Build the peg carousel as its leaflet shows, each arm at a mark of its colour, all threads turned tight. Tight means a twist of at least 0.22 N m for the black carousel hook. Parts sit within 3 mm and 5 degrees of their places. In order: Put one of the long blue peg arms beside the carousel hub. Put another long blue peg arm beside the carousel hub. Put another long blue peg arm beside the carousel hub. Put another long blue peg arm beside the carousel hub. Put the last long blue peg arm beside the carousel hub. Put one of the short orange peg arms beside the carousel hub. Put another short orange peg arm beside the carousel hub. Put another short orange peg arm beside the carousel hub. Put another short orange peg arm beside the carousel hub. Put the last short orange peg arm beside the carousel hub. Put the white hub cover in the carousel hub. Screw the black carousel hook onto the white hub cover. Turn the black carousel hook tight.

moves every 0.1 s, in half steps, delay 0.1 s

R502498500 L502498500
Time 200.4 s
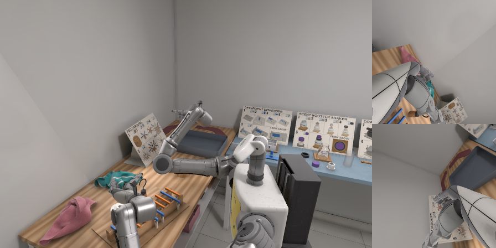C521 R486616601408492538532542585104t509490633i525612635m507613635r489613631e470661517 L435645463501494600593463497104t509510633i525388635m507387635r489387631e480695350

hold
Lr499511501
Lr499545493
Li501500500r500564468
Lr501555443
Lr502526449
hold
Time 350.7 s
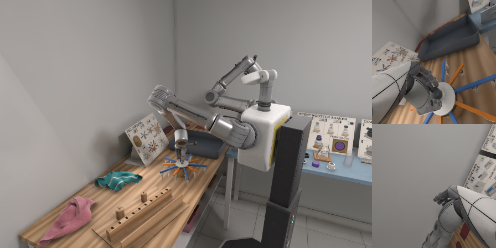C521 R606561699444492582573542554104t509490633i525612635m507613635r489613631e547606638 L494696592500600499511499401035t514476634i525425635m506425636r489431632e470575524

L500492496500460500500t500502500i500496500m500495500r500491500e478536475
L499492492500432500500e481546489
L504496494500408500500e494552526
L504498500500392502500
L506498502500386502500
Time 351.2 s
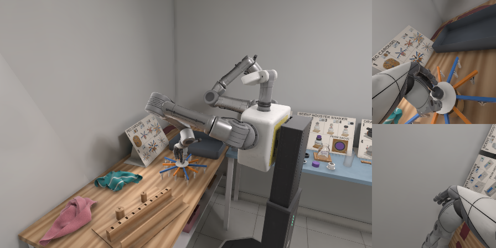C521 R606561698444492582573542554104t509490633i525612635m507613635r489613631e547606638 L493695591501600500555499416041t514478634i525420635m506421636r489420632e467584523

L506500502500386502500e525550583
L504500502500388502500
L504500500498388502500e531540570
L502500500498386502500
L502500502498386502500
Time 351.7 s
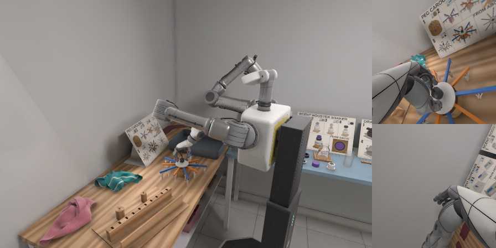C521 R606561699444492582573542554104t509490633i525612635m507613635r489613631e547606638 L494695592500600500600500507041t514478634i525420635m506420636r489419632e472596541

L500502500500386500500e516552531
L500500498500386500500e509540517
Re500506496 L500500500500388500500e509522515
L498500500500388500500
L498500500500388502500
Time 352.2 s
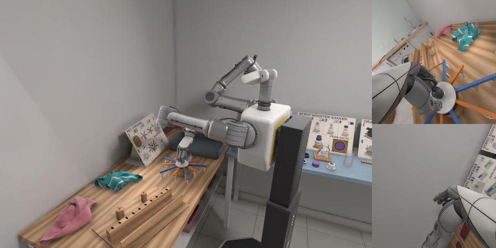C521 R606561699444492582573542554104t509490633i525612635m507613635r489613631e547605638 L494695592500600500542500591041t514478634i525420635m506420636r489419632e476606548

L496498498502386500500
L496500496502386500500e473538454
L496500496502386500500
L498500496502386500500
L498500494502386500500
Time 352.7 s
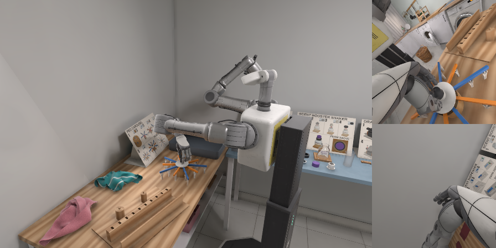C521 R606561699444492582573542554104t509490633i525612635m507613635r489613631e547605637 L493695592499600499441500581041t514478634i525420635m506420636r489419632e470615538

L498500494502386500500
L500500496502386500500
L500500496502386500500
L500498496504386500500t501496500i500503500m500504500r500504500
L502498496504384500500i500501500m500501500r500505500
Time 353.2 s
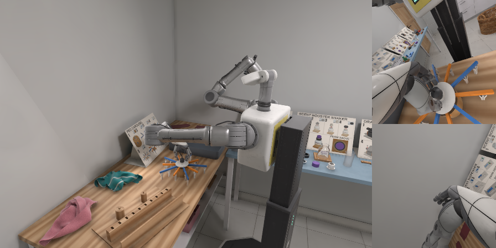C521 R606561699444492582573542554104t509490633i525612635m507613635r489613631e547605638 L493695592499600498401498488041t514478634i525420635m506420636r489419632e461619513

L504500498504396500500t501488498i499506499m500504499
L504500500504418500500t500499500i500502500m500502500
L504502502504446498500t500497500i500502500m500502500
L502500502504476498500t500492498i500505499m500504499
L502498500502494500500t500502500i500501500m500501500
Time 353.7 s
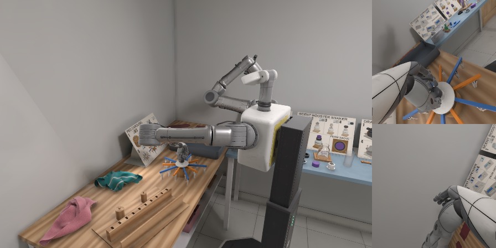C521 R606561699444492582573542554104t509490633i525612635m507613635r489613631e547606637 L493696591500600499442499418031t515471634i525424635m506425635r489424632e458610497

Lm500499500
L502498500t499506501
Lt499503501i500502501m500503500r500504500
Li500504500m500505500r500506500
Li500505500
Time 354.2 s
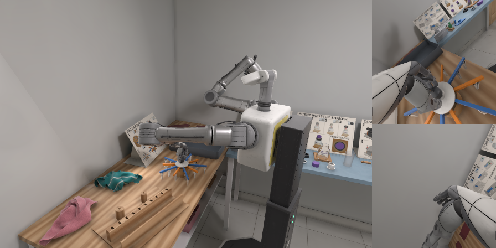C521 R606561699444492582573542554104t509490633i525612635m507613635r489613631e547606637 L493696591500600500445500417032t515474634i525426635m506425635r489425632e458610497

Li500506500m500505500r500506500
Lm500500499r500506500
Lt501491498i499503499m500502499r500504500
Lt502480495i499508497m500504498
Lt503470490i498514494m500508497
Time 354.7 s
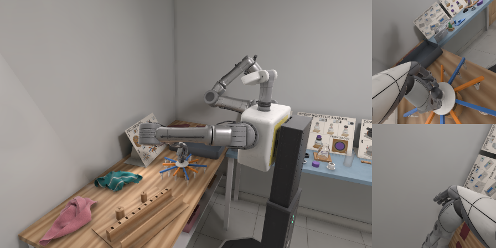C521 R606561699444492582573542554104t509490633i525612635m507613635r489613631e547606637 L493696592500600500444500417027t515473634i525431636m506429635r489434632e458610497

Lt502475491i498515494m500508497
Lt501481494i498513496m500508498
L502500500500514502500t501481494r500501500
L500508500500540502500t501481494i498514496m499509497
L498512498500568500500t501478493i498515495
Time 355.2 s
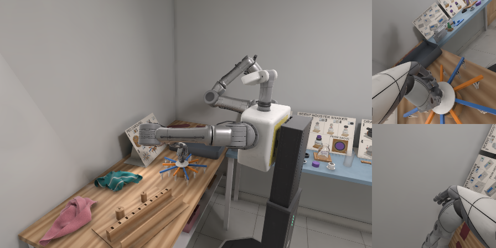C521 R606561699444492582573542554104t509490633i525612635m507613635r489613631e547606637 L493696591499600500441500419021t516468633i525431635m507430635r489435632e458611497

L498510498498594500500t502475491i498516495m499509497
L498510502498608500500t502472490i498518494m500510497
L498510504498614500500t502473490
L498510504498614500500t503472489i498517494
L500510504498614502500t503472489
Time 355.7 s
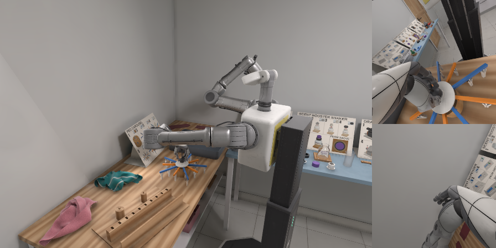C521 R606561699444492582573542554104t509490633i525612635m507613635r489613631e546606637 L493696592500600501402500481020t516467633i525431635m506430635r489435632e461621512

L502510504498614502500t503473490
L502510506498614504500t503473490
L504508506498614504500t503473490
L504508504498614504500t503473489
L506510504498614504500t503473489
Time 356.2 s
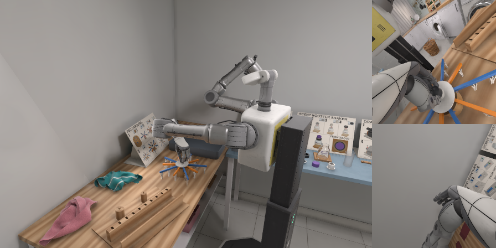C521 R606561699444492582573542554104t509490633i525612635m507613635r489613631e546606637 L493696592501600501444499583020t516466633i526431635m506429635r489436632e470618538

L506508502498614504500t503473489
L506508502498614502500t502473490
L508510499500616502500t502473490e520456529
L508508499500616502500t502474490e515450519
L506508498500614500500t502474489
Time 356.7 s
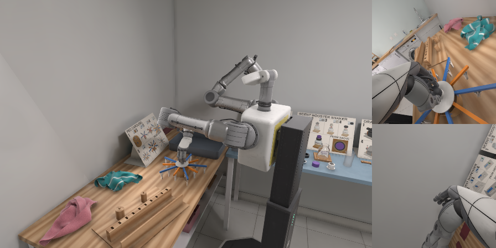C521 R606561699444492582573542554104t509490633i525612635m507613635r489613631e547606637 L494696593500600500546500589020t516465633i526430635m506429635r489436632e476606549

L506508498500614500500t502474490
L506508498500614500500t502474490
L504508496500614500500t502474490
L504510496500614500500t502474490
L502510496498614498500t502474490
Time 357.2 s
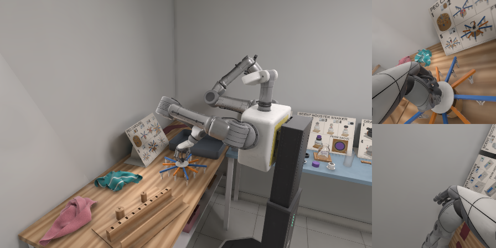C521 R606561699444492582573542554104t509490633i525612635m507613635r489613631e547606637 L494696592499600500600501503020t516466633i526430635m506429635r489436632e475592545

L502508496498614498500t502474490e476458437
L502508496500616498500t502473489e480458435
L500508496500616498500t502473489
L500506496500602498500t502472489m500510497e480482435
L500502498500582498500t503472489e480498443
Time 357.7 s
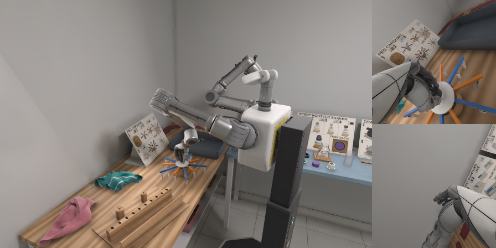C521 R606561698444492582573542554104t509490633i525612635m507613635r489613631e546606637 L494696591499600500551500414020t516467633i525432635m506430635r489436632e470579529

L500500498500554498500t501485496i499508498m500505499e486506463
L500500498502524498500t500499500i499500500m500501500
Lt500501500i500499500m500499500r500499500
L502502498500502500500
Lt500500499i500499500m500499500r500498500
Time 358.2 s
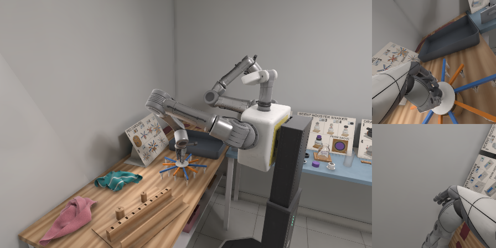C521 R606561699444492582573542554104t509490633i525612635m507613635r489613631e547606637 L494696591499600500511500401023t515469634i525430635m506429635r489435632e467578520

Lm500499500r500498500
Lt500501500i500497500m500497500r500497500
Lt500501500
L502496500500486500500t499504500i500495500m500496500r500496500
L502492500500460500500t499507501i500493500m500494500r500490500
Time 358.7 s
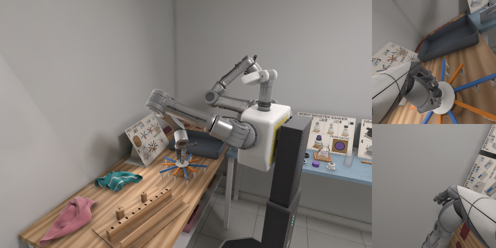C521 R606561699444492582573542554104t509490633i525612635m507613635r489613631e547606637 L494696591499600500511500401028t515471633i526427635m506426635r489432632e467578520

L502492500502432500500r500490500e490536507
L504494500502406500500r500491500e498548534
L504498500500390500500t500502500i499499500
L506500500500386502500
L506500502500388502500t500501500e528548586
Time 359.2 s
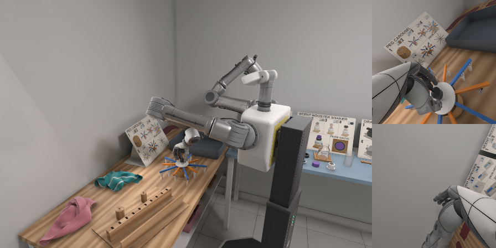C521 R606561698444492582573542554104t509490633i525612635m507613635r489613631e547606637 L494695592501600500571500430040t514477634i525421635m506420635r489420632e466588525

L504500502498388502500
L502498500498388502500
L504500500500386502500
L502500500500386500500e523552545
L502500500498386500500e520532535
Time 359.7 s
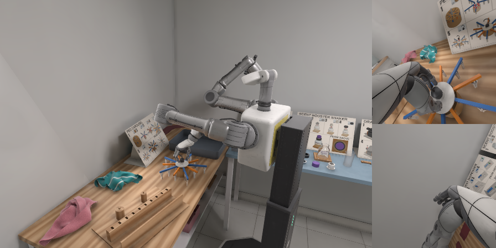C521 R606561699444492582573542554104t509490633i525612635m507613635r489613631e547606637 L494695592500600501592500538042t514478634i525421635m506420635r489420632e473602543

L500500500498386500500e522514533
L500498500500386500500
L500498502502386500500
L498498498502388500500e487540479
L496500496502388500500
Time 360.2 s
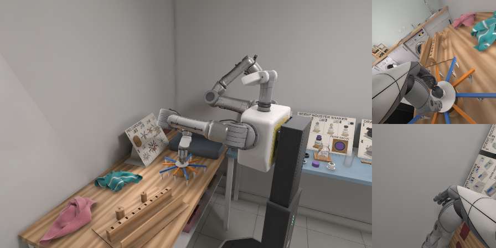C521 R606562699444492582573542554104t509490633i525612635m507613635r489613631e547606638 L494695593499600500511500599042t514478634i525421635m506420635r489420632e475610547

L498500496502386500500
L498500496502386498500
L498500496502386498500
L498500496502386500500
L498500496502388500500e466530406
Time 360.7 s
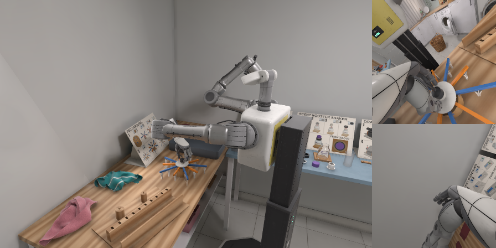C521 R606562699444492582573542554104t509490633i525612635m507613635r489613631e547605638 L493695592499600500425499566042t514478634i525421635m506420635r489420632e468619533

L500498496504386498500
L500498496504384498500
L500496496504386500500t501497500i500503500m500504500r500504500
L502498496504386500500i500501500m500501500r500505500
L504500498504398498500t501487498i500507499m500504499
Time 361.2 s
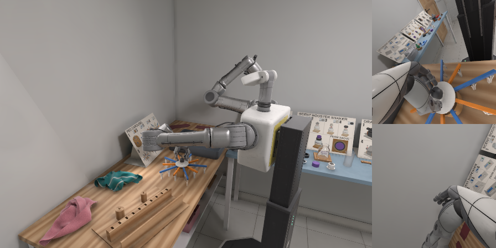C521 R606561699444492582573542554104t509490633i525612635m507613635r489613631e547605638 L493696592498600499410498457039t514477634i525422635m506422635r489421632e460622506

L504500500504418498500t500499500i500502500m500502500
L504500502504446498500t500496500i500503500m500502500
L504498502502476500500t500489498i500506499m500505499r500501500
L502498500502494500500t501482495i499510497m500506498r500500499
Lt499504500i500498500m500499500
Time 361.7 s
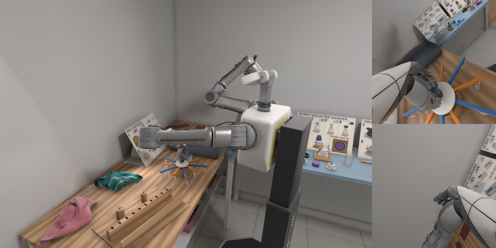C521 R606561699444492582573542554104t509490633i525612635m507613635r489613631e547606638 L493696592499600500444499417025t516468633i525429635m506427635r489425632e458614496

Lt499508501i500495501r500499500
Lt498509502
Lt499504501
Lt500497500i500503500m500503500r500503500
Lt501493500i500505500m500504500r500505500
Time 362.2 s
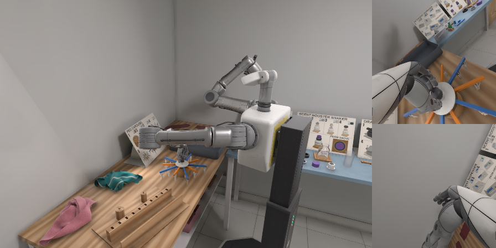C521 R606561699444492582573542554104t509490633i525612635m507613635r489613631e547606637 L494696592500600501444500417035t514476635i525424635m506424635r489424631e458614495

Lm500504500r500505500
Lt501495500i500505500m500504500r500505500
Lt500500499i500505500m500504500r500505500
Li500505500m500504500r500505500
Lt501492498i500503499m500501499
